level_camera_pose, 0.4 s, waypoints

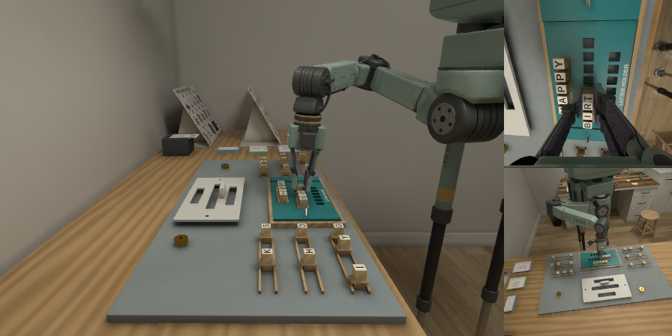R 119 273 744, -7 100 0, 100 7 -2, 17. Base. Camera 340, 0 30 95, 100 2 0
R530568436493600500600507498017 B500500500

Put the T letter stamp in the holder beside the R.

R530570436493600500600507498012
